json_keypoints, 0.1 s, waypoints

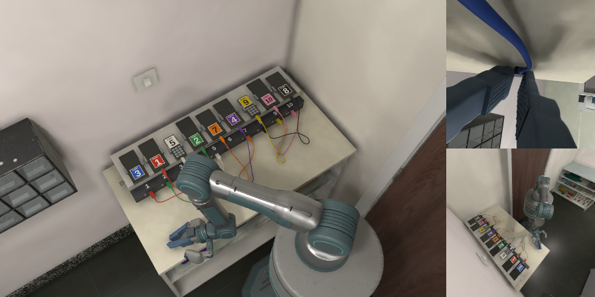R 390 390 819, 37 79 -48, -87 48 13, 10. Base. Camera -120 429 2403, 42 -24 -88, -55 -84 -3
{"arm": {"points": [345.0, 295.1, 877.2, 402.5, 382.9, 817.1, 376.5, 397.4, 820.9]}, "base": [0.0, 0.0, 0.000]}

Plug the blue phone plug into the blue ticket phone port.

{"arm": {"points": [347.3, 294.3, 896.2, 400.1, 384.1, 835.8, 382.4, 393.9, 838.3]}, "base": [-0.1, 0.0, 0.000]}
